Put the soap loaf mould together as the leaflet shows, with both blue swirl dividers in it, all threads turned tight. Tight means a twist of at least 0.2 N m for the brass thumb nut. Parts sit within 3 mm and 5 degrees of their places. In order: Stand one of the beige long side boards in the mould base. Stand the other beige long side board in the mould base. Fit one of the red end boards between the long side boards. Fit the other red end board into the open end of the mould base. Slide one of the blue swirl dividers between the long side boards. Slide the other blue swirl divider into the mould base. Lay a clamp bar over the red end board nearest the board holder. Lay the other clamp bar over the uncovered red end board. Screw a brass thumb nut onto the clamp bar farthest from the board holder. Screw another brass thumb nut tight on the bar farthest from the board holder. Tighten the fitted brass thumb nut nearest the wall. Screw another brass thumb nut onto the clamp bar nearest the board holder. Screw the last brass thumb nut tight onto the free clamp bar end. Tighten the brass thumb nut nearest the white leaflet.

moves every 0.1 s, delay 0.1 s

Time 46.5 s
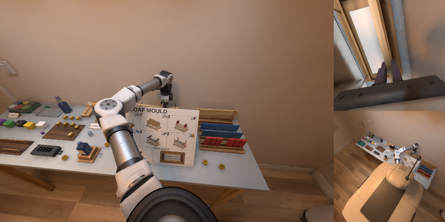C544 R499636400498600502509498600014e453572321

R500500501499500500500
R500501503
R500501502499500500500
hold
hold
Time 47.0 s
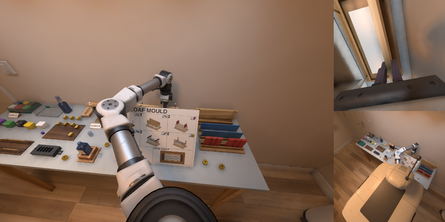C544 R499636400499600501509499600014e454573322

R501501501500500500513
hold
hold
R501500500
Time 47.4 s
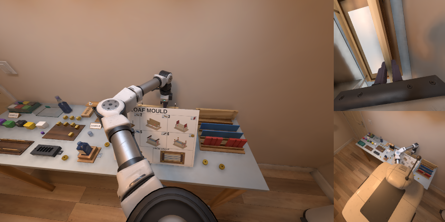C544 R499636400499600500510500600014e454573322

hold
hold
hold
hold
